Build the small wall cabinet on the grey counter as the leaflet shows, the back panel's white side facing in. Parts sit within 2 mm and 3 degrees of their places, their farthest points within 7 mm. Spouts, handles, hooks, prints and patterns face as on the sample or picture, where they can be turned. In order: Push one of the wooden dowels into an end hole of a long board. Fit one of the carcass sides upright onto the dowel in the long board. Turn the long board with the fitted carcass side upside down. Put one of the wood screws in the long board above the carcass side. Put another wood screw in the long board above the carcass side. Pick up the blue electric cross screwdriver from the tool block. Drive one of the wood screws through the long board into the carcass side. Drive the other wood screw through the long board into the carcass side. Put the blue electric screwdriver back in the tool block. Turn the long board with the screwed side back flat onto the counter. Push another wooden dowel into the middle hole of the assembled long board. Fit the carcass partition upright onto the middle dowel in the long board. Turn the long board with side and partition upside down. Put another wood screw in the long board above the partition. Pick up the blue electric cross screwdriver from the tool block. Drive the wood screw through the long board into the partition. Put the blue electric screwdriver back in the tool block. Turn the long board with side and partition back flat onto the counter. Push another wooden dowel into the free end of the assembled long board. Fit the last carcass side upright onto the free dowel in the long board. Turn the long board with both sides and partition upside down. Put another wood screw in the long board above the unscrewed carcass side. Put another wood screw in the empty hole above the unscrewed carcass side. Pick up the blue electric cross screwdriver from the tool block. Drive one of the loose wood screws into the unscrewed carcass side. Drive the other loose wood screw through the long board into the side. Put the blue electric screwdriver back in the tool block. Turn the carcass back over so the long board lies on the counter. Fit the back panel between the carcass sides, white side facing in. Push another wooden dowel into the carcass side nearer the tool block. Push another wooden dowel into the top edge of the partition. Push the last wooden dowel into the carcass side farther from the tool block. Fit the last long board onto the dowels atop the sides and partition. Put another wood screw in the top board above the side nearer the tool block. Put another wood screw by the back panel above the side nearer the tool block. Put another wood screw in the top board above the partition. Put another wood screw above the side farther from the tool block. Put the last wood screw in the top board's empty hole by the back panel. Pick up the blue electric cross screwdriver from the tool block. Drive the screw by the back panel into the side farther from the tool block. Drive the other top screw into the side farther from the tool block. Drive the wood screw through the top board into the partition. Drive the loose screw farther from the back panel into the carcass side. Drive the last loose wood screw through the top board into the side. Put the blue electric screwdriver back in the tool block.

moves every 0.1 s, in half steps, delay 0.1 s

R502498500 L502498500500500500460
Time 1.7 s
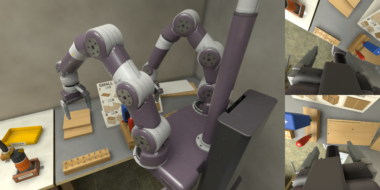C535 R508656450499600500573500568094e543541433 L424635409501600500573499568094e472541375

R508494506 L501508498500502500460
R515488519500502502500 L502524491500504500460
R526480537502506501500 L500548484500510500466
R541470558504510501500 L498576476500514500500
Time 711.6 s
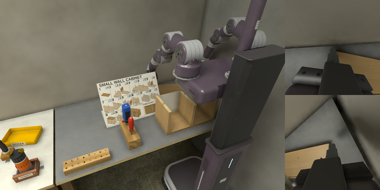C535 R616702600486598516599514502000e630590549 L518703587506583556597483514000e530608505

R491532496 L510532498
R501482498500500500500 L501500496
hold
hold
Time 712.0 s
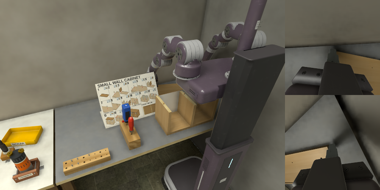C535 R615707600486598516599514502000e629596548 L518706587506583556597483515000e530612505

hold
hold
R501496496 L499496494
R499496490 L499496490 B503499500
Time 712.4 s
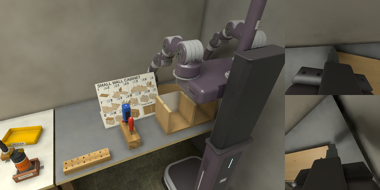C535 R615705600486598516599514502000e630594549 L518706587506583556597483514000e531612505

R498498484 L500498484 B506497500
R498500482 L497498480 B508495500
R498500478 L498500476 B510495500
R499496473 L499498473 B511494500
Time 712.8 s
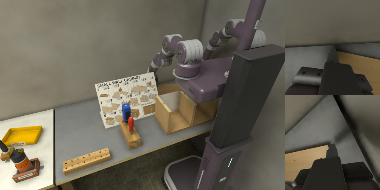C535 R615706599486598516599514502000e630593550 L518706586506582556597483514000e531611505

R498498468 L499498471 B512494500
R497496470 L498496469 B512493500
R498496474 L498496474 B511494500
R499498480 L498498478 B509495500
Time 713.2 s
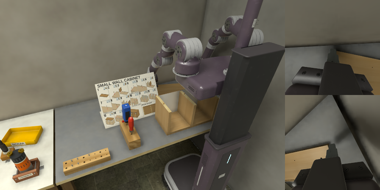C535 R615705600486598516599514502000e630590554 L518706586506582556597483514000e532610506

R499498482 L499500482 B507497500
R499498486 L499498488 B505498500
R500498492
hold
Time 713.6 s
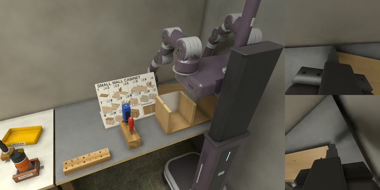C535 R615706600485598515599515501000e629589557 L518706587506582556597483514000e532609508

R501496498
hold
hold
R501500496498500499500 L499502496494500500500
